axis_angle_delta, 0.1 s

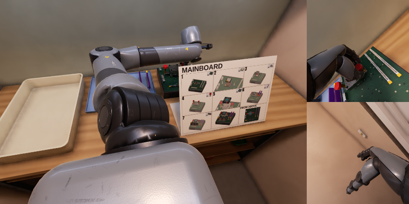R 513 -296 405, 79 61 -4, 61 -79 8, 96, tips 17 -13 122, 29 106 123, 6 107 125, -18 107 121. L 362 709 120, 1 -1 -100, -18 -98 1, 30, tips 17 -24 124, 26 -70 125, 6 -70 125, -13 -40 67. Head 79 49. Camera 65 76 579, 13 64 -75, 98 -19 0

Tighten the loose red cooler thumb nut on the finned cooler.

right position: 0.0 0.0 0.0
left position: 0.0 0.3 0.0; rotation: 0.00 0.02 1.00 28.6; gripper: 2.7; thumb: 0.0 -0.3 0.0; index: 0.0 0.3 0.0; middle: 0.0 0.2 0.0; ring: 0.0 0.0 0.0
head: -0.2 0.0
